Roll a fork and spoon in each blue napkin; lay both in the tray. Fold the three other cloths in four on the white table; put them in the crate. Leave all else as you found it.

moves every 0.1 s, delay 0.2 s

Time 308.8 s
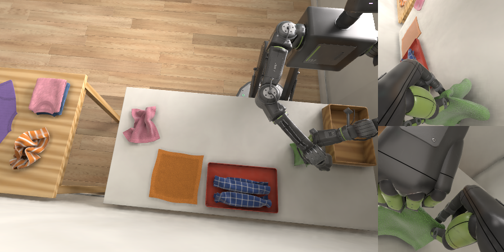C574 R643751278500600500599500488002t515532625i517552626m507545563r490543556l478542551e580706342 L645751299497597477599500487000t514460624i516443625m507455563r490457556l478459551e742708329

hold
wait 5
R499498501499500497500 L499498501499499497500
R498497502499500494500 L498497502499499494500
R497497502499500490500 L497497502499500491500
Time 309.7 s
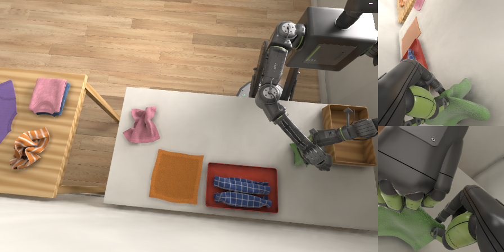C574 R643751278500600501599500488002t515532625i517552626m507545563r490543556l478542551e580706342 L645751300497597477599500487000t514460624i516443625m507455563r490457556l478459551e742708329

R497497502498500487500 L496497503499500488500
R496498502498500486500 L495497503498500487500
R495499503498500486500 L495498503498500486500i506529485
R495501503499500486500 L495501503498500486500
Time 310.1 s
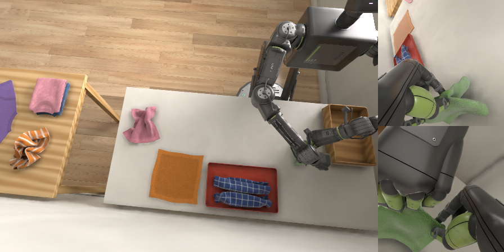C574 R643750279513599498598487488001t515533624i517553626m507545563r490543556l478542551e575711344 L645751300509596475598487488000t514460624i516443625m507455563r490457556l478459551e736704327

R495502503499500486500 L494503503499500487500
R494505503499500487500 L493505503499500487500
R493507504498500487500 L493506504498500487500
R492508504499500487500 L492508504498500488500
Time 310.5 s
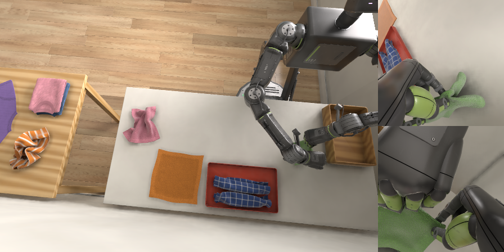C574 R641751279533594496593466489001t515533624i517553626m507545563r490543556l478542551e570719348 L643751301528592472594468488000t514461624i516444625m507455563r490457556l478459551e725699325

R492509504499500489500 L491508503499500490500
R491509503499500492500 L490508503500500493500e475498500
R490509503499500495500 L490508503499500495500
R489509503500500496500 L489509503499500496500
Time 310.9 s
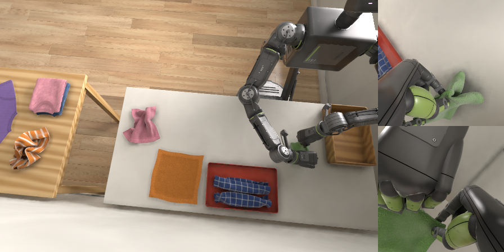C574 R638754280550587494586450490000t515534624i517553626m507545563r490543556l478542551e567728352 L640755302544585470587451489000t515461624i516444625m507455563r490457556l478459551e713697324

R489509503500500496500 L489509503500500496500
R489509503500500497500e498504503 L489508503500500497500
R490508503500500498500 L490508503
R490508503 L490508503
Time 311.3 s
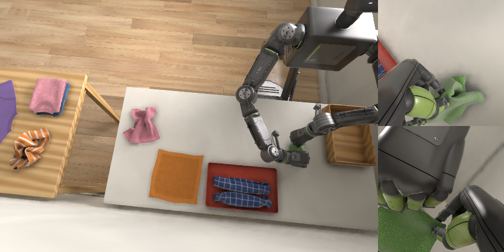C574 R634759281556583493582444490000t515534624i516554626m507545563r490543556l478542551e566732355 L635759302550581470583445490000t515461624i516444625m507455563r490457556l478459551e704697325

R491508503 L490508503499500500500e488512501
R490508503e500501500 L490508503e488517502
R490508503e499503502 L490508503e488519503
R489508503 L490508503e487517503
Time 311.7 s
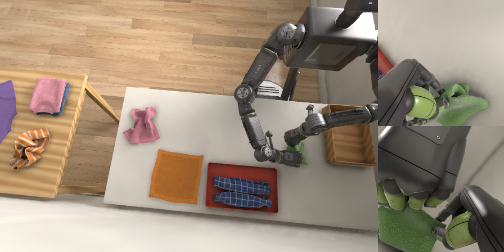C574 R629763282557582493581442490000t515534624i516554626m507545563r490543556l478542551e565733357 L630763303551580469582444490000t515461624i516444625m507455563r490457556l478459551e699700326

R490508503 L490509503500500500500e488515504
R489507502 L490508503e488509504
R490508503 L490508502
R490509503 L490508503
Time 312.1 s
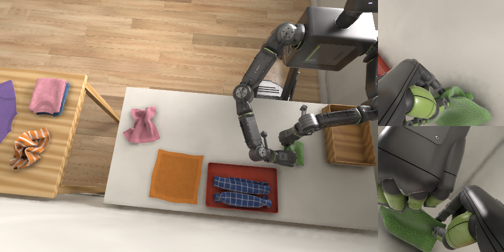C574 R624767283557582493581442490000t515534624i516554626m507545563r490543556l478542551e564734358 L626767304551580469582444490000t515461624i516444625m507455563r490457556l478459551e694707327

R490508503 L490507503
R490508503 L490508503
R490507502 L490508503
R492505502 L492506502
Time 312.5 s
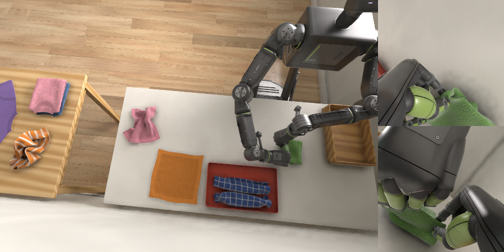C574 R619771284557582493581442490000t515534624i516554626m507545563r490543556l478542551e563736359 L621770305551580470582444490000t515461624i516444625m507455563r490457556l478459551e689710329

R495504502 L495504502
L498501501
L500499501
R501499501
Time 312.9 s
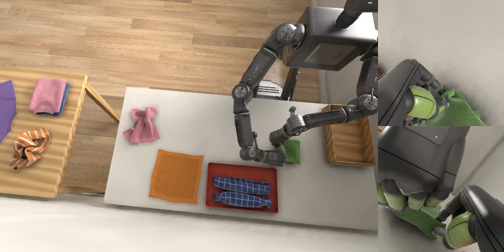C574 R615774285557582493581442490000t515534624i516554626m507545563r490543556l478542551e563736360 L617774306551580469582444490000t515461624i516444625m507455563r490457556l478459551e685712331

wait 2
R500499501499500498500 L500500502500500499500
R499500502499500496500 L499500502
R498501503499500493500 L498502503500500499500
R497502503499500492500 L498502503500500498500
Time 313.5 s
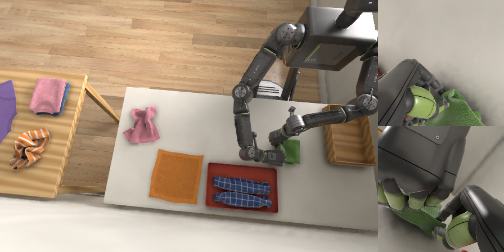C574 R615774285558581493580441491000t515535624i516554626m507545563r490543556l478542551e563737360 L617774306551580469582444490000t515461624i516444625m507455563r490457556l478459551e684712331

R497503503499500492500 L497503503
R497503503500500493500 L497503503
R497503503500500494500 L497503503e496509504
R497503503500500496500 L497502503e495509504
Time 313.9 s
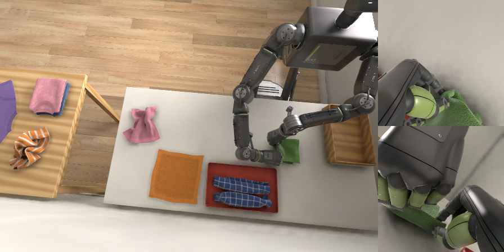C574 R613775285567574491574433492000t514535624i516554626m507545563r490543556l478542551e565739360 L615775307553579469581442490000t515461624i516444625m507455563r490457556l478459551e681712333

R496503503500500498500 L497502503500500501500e495507503
R495503503500500499500 L496502502
R495502503 L495502502
R495502503 L495502503500500501500
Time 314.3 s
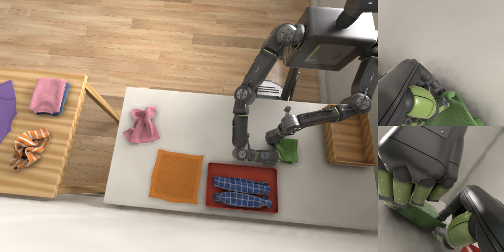C574 R612776286571570491569428491000t514535624i516554626m507545563r490543556l478542551e567741360 L614776307553579470581442490000t515461625i516444625m507455563r490457556l478459551e680715334

R495501502500500500500 L497502502
R497501502 L498502502
R499501501 L499502501500501501500i506529485
hold
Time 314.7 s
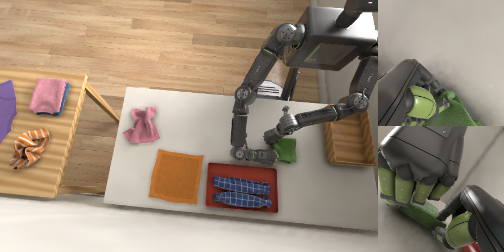C574 R609777287572569491568428492000t514535624i516555626m507545563r490543556l478542551e568741359 L612777308552580470581443490000t514462625i516444625m507455563r490457556l478459551e678716335

R500501501 L500501501500500501500
hold
hold
R499500502t504529487i507463480 L500500501i506528485
R499499502500500502500t503519492i505475488m500500502r500499502l500499501 L500499501t503478490i503518491m500500502r500501502l500500501
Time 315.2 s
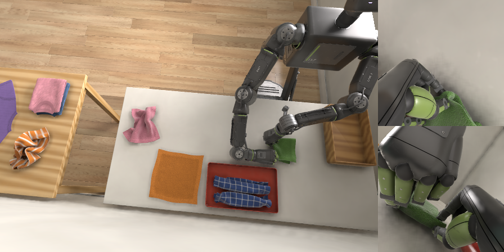C574 R609777287572569491568427492000t514536623i516555627m507545563r490543556l478542551e568741359 L611777308552580469582443490000t514462625i516444625m507455563r490457556l478459551e678716335

R499498501t501499499i500499497m500499506r500498506l500499503 L501498501500500501500t501501498i500498499m500502506r500502506l500501503
R500497501t501486501i499517499m500497509l501498506 L501497501t501517500i499483501m500503508l501502507
R501496501500500501500t501483501i499520499m500499505 L501496501500500502500t501519500i499481501m499501508
R501495502500500502500t500482501i499520499m500500502r500500502 L501495501500500503500t501519500i499483500r500500502
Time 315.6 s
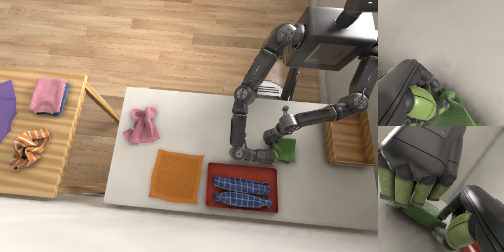C574 R608777287571570491569428492002t514534623i516557626m507544567r490541560l478541553e567740360 L611777308551580469582444490000t514464624i516442624m507456567r490459560l478459553e678716335

R500496502500500503500t500483501i500508499m500500502r500500502l500500502 L501495500500500503500t500508500i499492500m500499503r500500502l500500502
R500496502500500503500t500484501i500501500m500501504r500500502 L500495500500500502500t500501500i500495500m500500502r500500502
R499496501500500503500t500486501i500497501r500500502l500500502 L499495501500500502500t500498500i500499500r500500502
R498496502500500504500t500487501r500500502 L499495501501500503500i500501500r500500502
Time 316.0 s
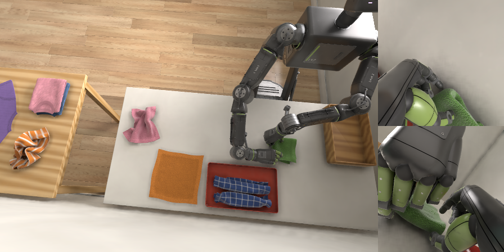C574 R608775287569572491571431492023t515522623i515577625m507543573r490541564l478539558e565740361 L611775308548582470584447490028t515483624i515424625m506457574r490459563l479461559e680715334

R497495502501500505500 L498494501501500504500i500502500r500500502
R496494502501500506500 L497493501500500505500
R495491502501500508500t500494501 L495490501500500506500
R494487502501500511500t500498501 L494488502501500508500
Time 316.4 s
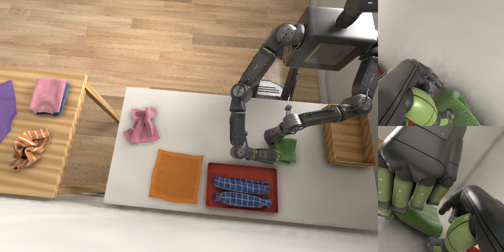C574 R607774287565576492575435491031t515514624i515575626m507544574r490541565l478539559e562739362 L609774308545584470586451489025t515481624i515425625m506457574r490459566l479461559e681715333

R494482501501500513500t500506500 L493485503501500511500
R495479502501500515500t500509500 L495482504501500514500
R497477502501500517500 L497479504501500515500e523496492
R499476501501500518500t500505500 L499477505502500516500e524488490
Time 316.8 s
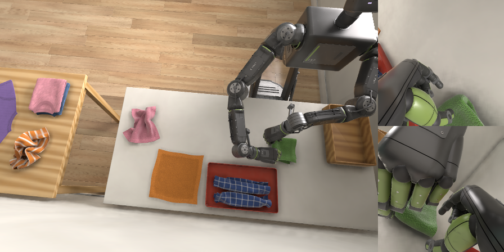C574 R603768288549587494587451489030t515515625i515574626m507544574r490541565l478539559e555732364 L605767309530591472593466488025t515481624i515425625m506457574r490459566l479461559e687715331

R501475501502499519500 L501475506502500516500e528488491
R502476501502499518500 L503477507502500515500e527497494
R502483500501500511500 L502485505501500510500e516500497
hold
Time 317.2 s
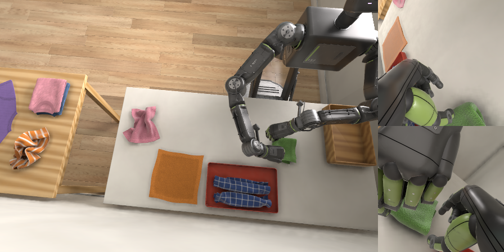C574 R602759288526596497596474489025t515519625i515574626m507544574r490541565l478539559e553724362 L604759311511596474598485488025t515481624i515425625m506457574r490459566l479461559e696712327

hold
hold
hold
L502498501
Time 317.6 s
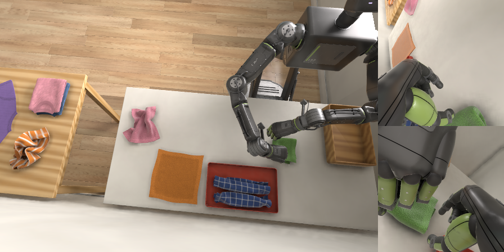C574 R601757288520598497597480488025t516519625i515574626m507544574r490541565l478539559e553719361 L604757312505597475599491488025t515481624i515425625m506457574r490459566l479461559e700711326

R503499502 L503498500
R503499501 L503498500
hold
hold
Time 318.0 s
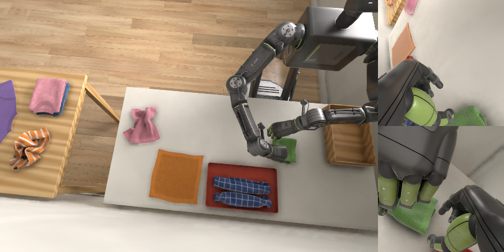C574 R602757288520598497597479488025t516519625i515574626m507544574r490541565l478539559e553720361 L605757312506597475599491488025t515481624i515425625m506457574r490459566l479461559e701711326

hold
B500499500
B500495500
B500489500
B500483500
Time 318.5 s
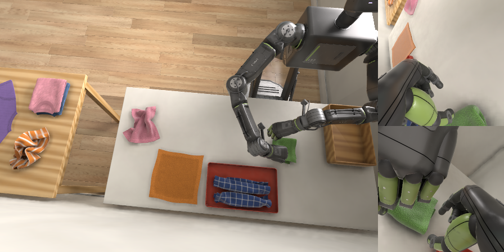C574 R602757288520598497597480488025t516519625i515574626m507544574r490541565l478539559e553720361 L605757312505597475599491488025t515481624i515425625m506457574r490459566l479461559e701711326

B501477500
R499499502 B501472500
B501467500
B501462500
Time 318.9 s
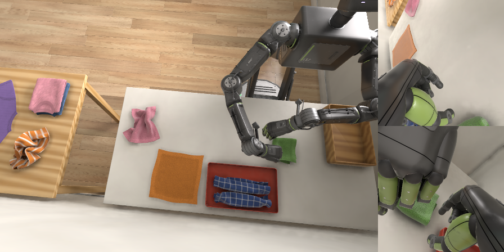C574 R594757289520598497597480488025t516519625i515574626m507544574r490541565l478539559e546720362 L597757313505597475599491488025t515481624i515425625m506457574r490459566l479461559e694711327

B501458500
B501454500
B501449499
B501446499
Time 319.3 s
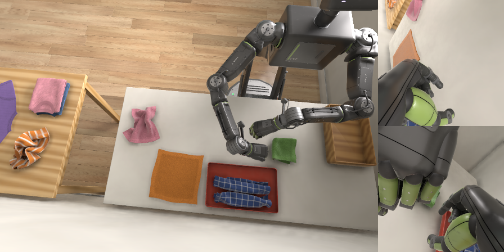C574 R577757290520598497597480488025t516519625i515574626m507544574r490541565l478539559e530720363 L580757314505597475599491488025t515481624i515425625m506457574r490459566l479461559e678711328

B501444500
B501441500
B502438500
B502437500
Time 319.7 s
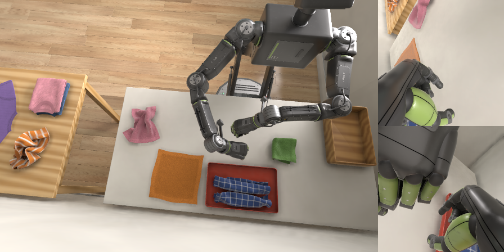C574 R550757293520598497597480488025t516519625i515574626m507544574r490541565l478539559e501720366 L553757317505597475599491487025t515481624i515425625m506457574r490459566l479461559e649711331

B502436500
B501436499
B501435499
B501436500
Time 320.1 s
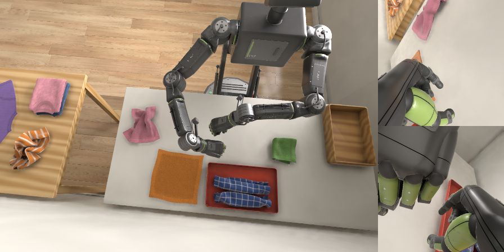C574 R526757295520598497597479488025t516519625i515574626m507544574r490541565l478539559e480720368 L529757319506597475599491487025t515481624i515425625m506457574r490459566l479461559e629711333

B502437500
B502439500
B501441500
B501444500
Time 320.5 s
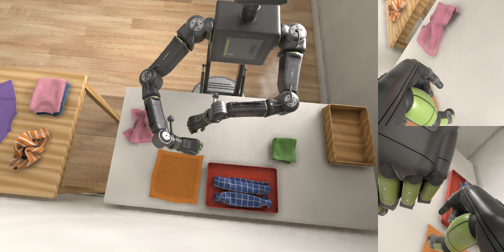C574 R495757298520598497597479488025t516519625i515574626m507544574r490541565l478539559e446720371 L498757322506597475599491487025t515481624i515425625m506457574r490459566l479461559e594711336

B501446500
B501450500
B501454500
B501458499
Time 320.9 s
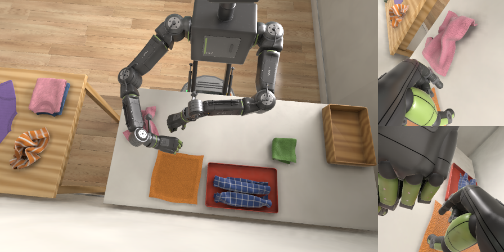C574 R475757301520598497597479488025t516519625i515574626m507544574r490541565l478539559e428720373 L477757324506597475599491487025t515481624i515425625m506457574r490459566l479461559e577711338

B501463500
B501468500
L502498501 B501473500
B501478500
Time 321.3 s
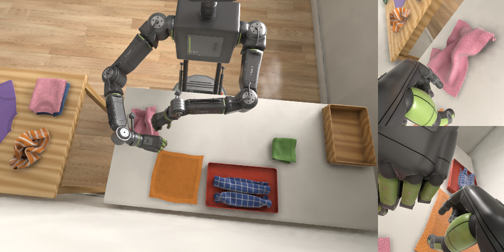C574 R457757302521598497597479488025t516519625i515574626m507544574r490541565l478539559e410720375 L460757326506597475599491487025t515481624i515425625m506457574r490459566l479461559e558711340

B500484500
B500490500
B500495500
hold
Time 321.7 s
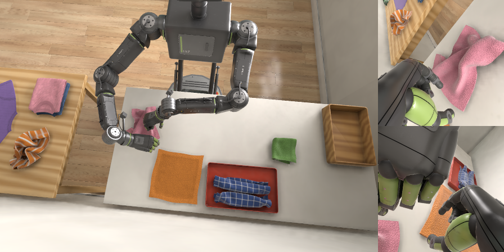C574 R448757303521598497597479488025t516519625i515574626m507544574r490541565l478539559e399720376 L451757327506597475599491487025t515481624i515425625m506457574r490459566l479461559e548711341

hold
hold
hold
hold
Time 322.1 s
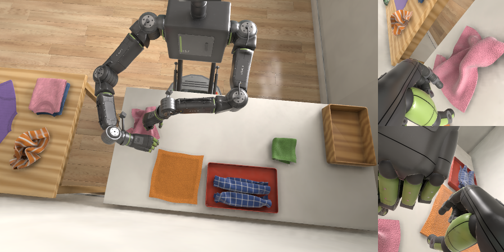C574 R448757303520598497597480488025t516519625i515574626m507544574r490541565l478539559e399720376 L451757327505597475599491487025t515481624i515425625m506457574r490459566l479461559e547711341

hold
hold
R501499499500504501500t499504500i500496500 L509499497501497501500t500497500i500503500
R500499498501508503500t500507499i501492499m500500499 L518499493503493502500t500496500i500504500
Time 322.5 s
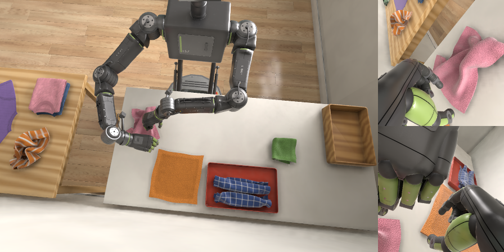C574 R448757303520598497597479488025t516519625i515574626m507544574r490541565l478539559e399720376 L451757327506597475599491487025t515481624i515425625m506457574r490459566l479461559e547711341

R500499496501512504500t500503500i500497500m499500500 L528498488505490503500i500504500
R500499493501515505500 L535498485506487503500t500493499i500507499m500500499r500500499
R500501490501517505500t500499500 L538499484506485503500t500499500i500502500m500499500r500501500
R500501488501517505500 L538499484507485504500t500492499i501508499m500500499r500500499
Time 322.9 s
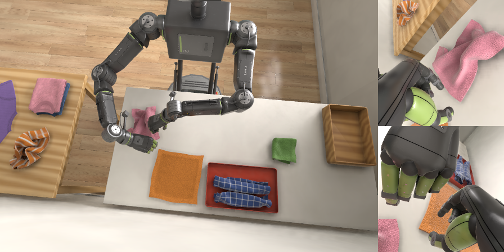C574 R447757301515599496595485472018t515524625i515570626m506544574r490541565l478539559e397719378 L461756322505598482600495501018t515477624i515430625m506457574r490459566l479461559e558713340

R500501489502517503500 L538499484507486504500t500502501i500498501m500500501r500500501
R501501491503518501500 L538499483507486503500e532501504
R501501491502518500500 L537499482506485503500e530500505
R500501490502518500500 L536499480506484504500e527502506
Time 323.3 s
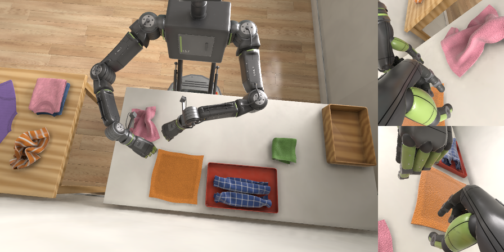C574 R447758296510599496586490451019t515523624i515570626m506544574r490541565l478539559e396718378 L475757315503600492598499519014t515474624i516432625m506457574r490460566l479461559e569715340

R501501489502517500500 L530501478505484503500e520504506
R502501488502518500500 L525502475503483502500e513501504
R502502487502518500500 L521503473501482502500
R502502487502518500500 L519503471501481502500
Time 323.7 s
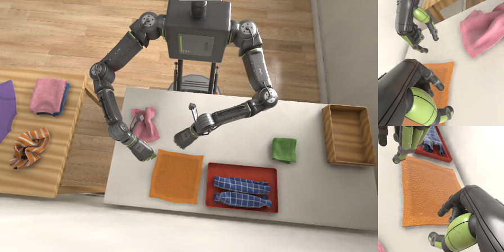C574 R447759291509600497570492429019t515523624i515570626m506544574r490541565l478539559e396716378 L488757306499600501591500542018t515476625i515430626m506457574r490460566l479461559e581716343

R502502488503518500500 L518503471501481502500
R502502488503518500500e507492492 L518503471501482502500
R501502488502518500500e507492492 L518504471501482501500
R502502488502518500500e509497492 L518503471501482501500
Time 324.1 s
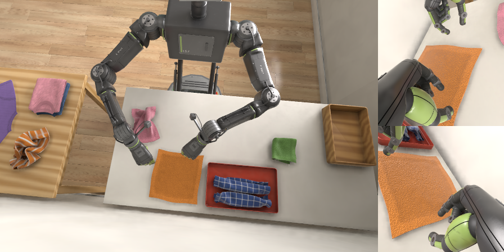C574 R447761286509600499549495413019t515523624i515570626m506544574r490541565l478539559e398715376 L495759293496600502576502565018t515476625i515430626m506457574r490460566l479461559e584716344

R503503487502518500500 L517503471501482502500
R503504486501518500500 L516504471500482502500
R504504485501518500500 L513506472500482501500
R504505486501518501500 L509506472500481501500
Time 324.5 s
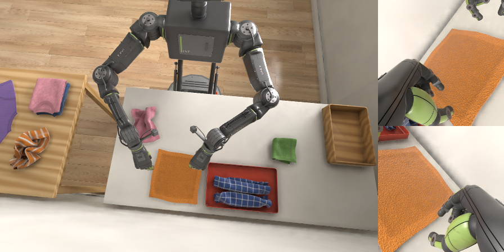C574 R447762279509600499524497403019t515523624i515570626m506544574r490541565l478539559e402713372 L503761279492600503555501583018t515476625i515430626m506457574r490460566l479461559e583717343

R503506487501518501500 L506508472500481500500e477498494
R503507488501517500500 L503509473499482500500
R503511488501515500500 L502513475499485500500
R503516489500511501500 L501518480500489499500
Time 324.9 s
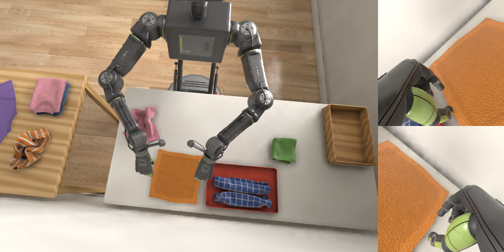C574 R449766272509600499494499400019t515523624i515570626m506544574r490541565l478539559e410713366 L506765265491600501527501596018t515477625i515430626m506457574r490460566l479461559e573717341

R502518493500506501500 L501520488500494499500
R501517497 L500517496499498500500
R501509500 L501510500
R501502501
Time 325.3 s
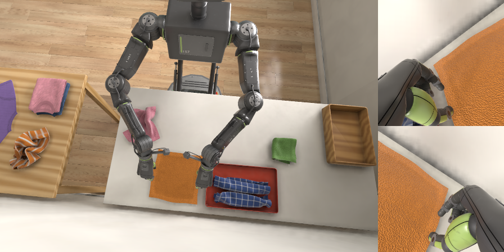C574 R449772268508600499484500401019t515523624i515570626m506544574r490541565l478539559e416716363 L506772259491600501517501599018t515477625i515430626m506457574r490460566l479461559e565719341

L500499502
L500499502
hold
hold
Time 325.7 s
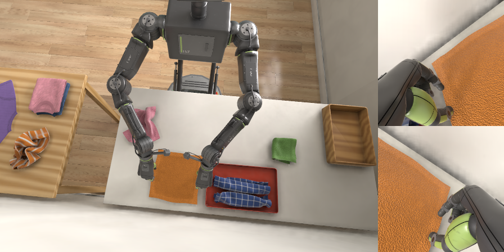C574 R449774268508600498484500401019t515523624i515570626m506544574r490541565l478539559e417717363 L506774259491600500517501599018t515477625i515430626m506457574r490460566l479461559e565720341

R500498501 L500499501
R499498502 L499499501
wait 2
R500499501
hold
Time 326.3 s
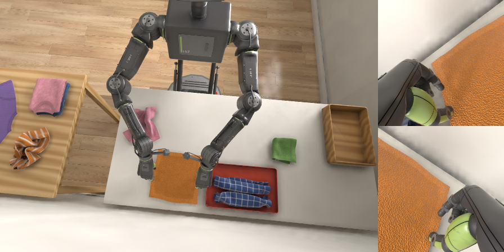C574 R449774268508600498484500401019t515523624i515570626m506544574r490541565l478539559e416717363 L505774258491600500517501599018t515477625i515430626m506457574r490460566l479461559e564720341

R501503501500501500500 L501502502
R501509501500503499500 L501508502500501500500
R501512501 L501511502500502500500
R501507501 L500507501
R502503501 L500504501
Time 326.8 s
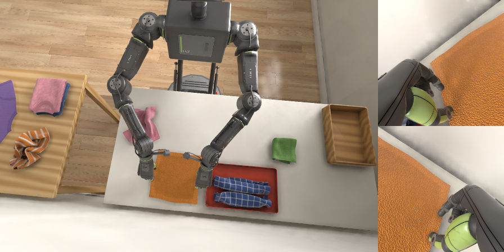C574 R449776268509600498482500402019t515523624i515570626m506544574r490541565l478539559e417718363 L505776259491600500517501599018t515477625i515430626m506457574r490460566l479461559e564721341

R501504502 L500504502
L500504502
hold
R501504501 L500505501
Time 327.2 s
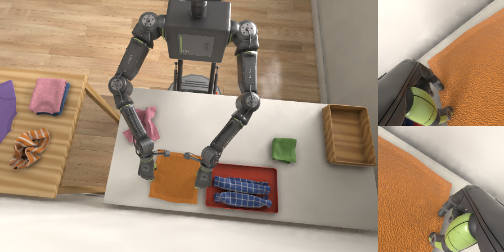C574 R449778268509600498481499402019t515523624i515570626m506544574r490541565l478539559e418719363 L505778259491600500518502598018t515477625i515430626m506457574r490460566l479461559e563722342

hold
Ri500500499
hold
R501504502 Li499500499
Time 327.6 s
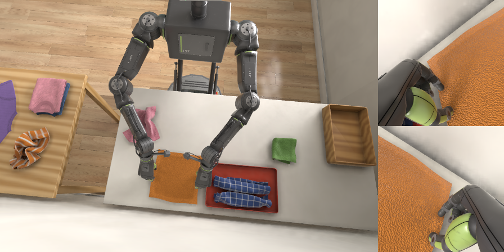C574 R449778268509600497481499402019t515523624i515570626m506544574r490541565l478539559e418720363 L505778259491600500518502598018t515477624i515430626m506457574r490460566l479461559e563722342

Ri499501500
R501504502t500504499i500499500
Rt501512497i501490498m501500498r500500499l501500499 L501504502t500495500i500503500
R501504502500501501500t502523494i503479495m501500497r500500497l501500497 L501504502500501499500
Rt503529490i504472490m500500497 L501504501t500495500
Rt503523491i504478491m500500497r500500497 Lt500499500i500504501
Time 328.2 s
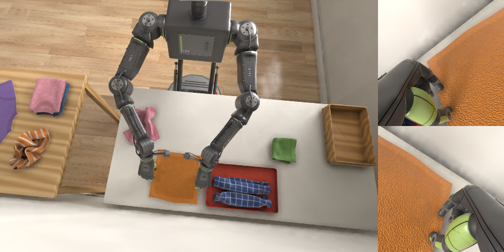C574 R449778268509600498481500402015t515527623i515568624m506544574r490541565l478539559e418720363 L505778259491600500518501598018t515476624i515430625m506457574r490460566l479461559e563722342

R500502501t503520492i504482492m500500497r500500497l501501498
Rm500500497l501501498 Li500505500
R501503501m500500497r500501497l500500498 Li501508500
R499504501t504521491i504479491m500500497l500500498 L501504502
